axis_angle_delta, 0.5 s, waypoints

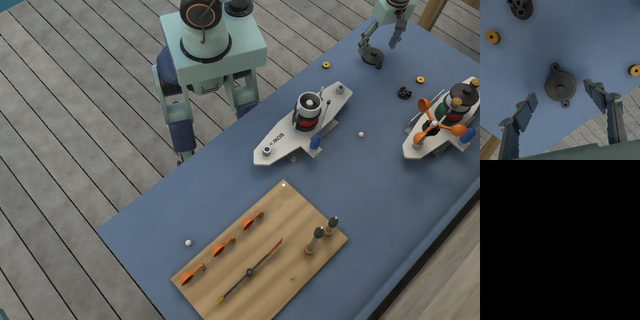R 112 544 50, 0 0 -100, -3 -100 0, 97. Base. Camera 852 -168 1004, -45 15 -88, 31 95 0

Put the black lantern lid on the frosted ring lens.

position: -0.2 -0.1 -2.5; gripper: 8.7
